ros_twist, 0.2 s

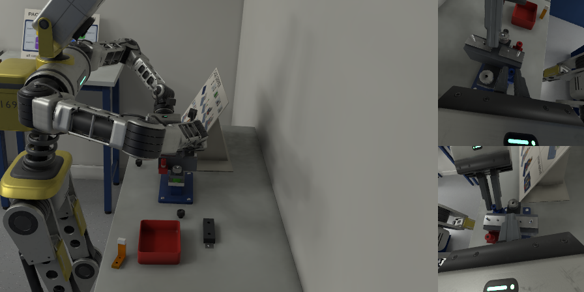R 401 52 141, -17 76 -63, 97 23 1, 0. L 350 99 121, 9 -77 -64, -99 -11 -1, 14. Base. Camera 391 -1369 821, 8 90 -42, 100 -5 8

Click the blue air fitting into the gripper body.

right_twist: {linear: {x: 0.002, y: 0.000, z: 0.000}, angular: {x: 0.00, y: 0.00, z: 0.00}}
right_gripper: {position: 0.000}
left_twist: {linear: {x: 0.004, y: 0.001, z: -0.037}, angular: {x: 0.00, y: 0.00, z: 0.00}}
left_gripper: {position: 0.000}
cmd_vel: {linear: {x: 0.000, y: 0.000}, angular: {z: 0.00}}
